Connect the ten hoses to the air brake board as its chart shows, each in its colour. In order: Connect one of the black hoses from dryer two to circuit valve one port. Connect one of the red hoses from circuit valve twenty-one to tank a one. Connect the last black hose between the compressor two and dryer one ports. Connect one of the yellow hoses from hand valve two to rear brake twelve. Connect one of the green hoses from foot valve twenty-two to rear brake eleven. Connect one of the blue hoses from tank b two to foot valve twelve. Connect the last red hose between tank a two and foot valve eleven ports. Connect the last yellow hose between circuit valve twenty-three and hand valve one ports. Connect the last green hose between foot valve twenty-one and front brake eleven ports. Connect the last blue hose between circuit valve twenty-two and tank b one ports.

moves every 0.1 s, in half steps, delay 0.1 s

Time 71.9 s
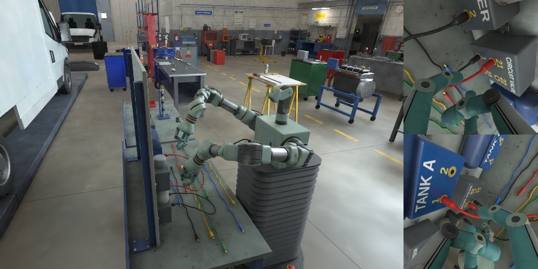C525 R469654548454587482586549515031t500529602i518511647m481510647e512604627 L477692520446584506421452461032t500472602i519489647m482489646e551619464

hold
L502498501
hold
hold
R499506518501506498500t500477520i513507490m488507490 L509502490499494498500t500523521i512493490m488493490
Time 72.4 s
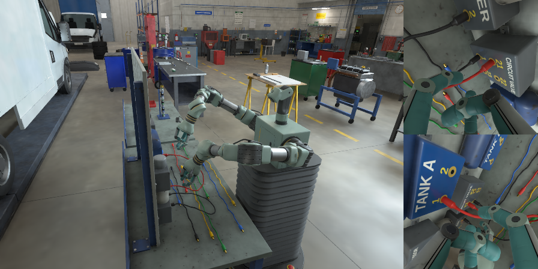C525 R469654548454587482586549515031t500528602i518511647m481510647e512604627 L476692520446584506421452461032t500472602i519489647m482489646e551619464

R495518538501516496500t500452530i509505486m491506486 L515506477499486498500t500548530i509495486m491495486
R486542573502532494500 L525514458495470494500
R481566599502548492500i498499495m502499495 L530522442494454492500t500525510i498501494m502501495
R475592618501560490500t500486503i494497499m506496499 L534532429493440489500t500513502i494504498m506503498
